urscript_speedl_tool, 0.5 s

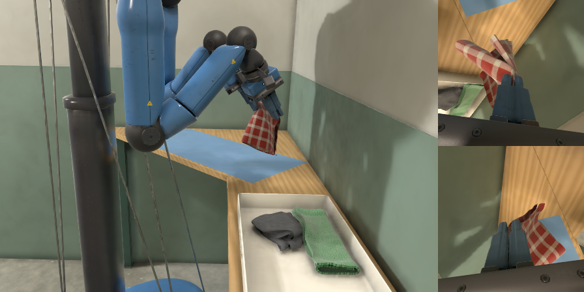R 162 191 992, 48 84 28, -78 55 -31, 6. L 117 191 1104, 57 81 -12, 78 -49 39, 3. Base. Camera 1241, 1 28 96, 100 -2 0

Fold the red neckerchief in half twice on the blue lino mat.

speedl(in_tool([0.000, 0.000, 0.000, 0.00, 0.00, 0.00]), a=5) # right
rq_move(255) # right
speedl(in_tool([0.000, 0.000, 0.000, 0.00, 0.00, 0.00]), a=5) # left
rq_move(240) # left
set_base([-0.069, 0.180, 0.517])
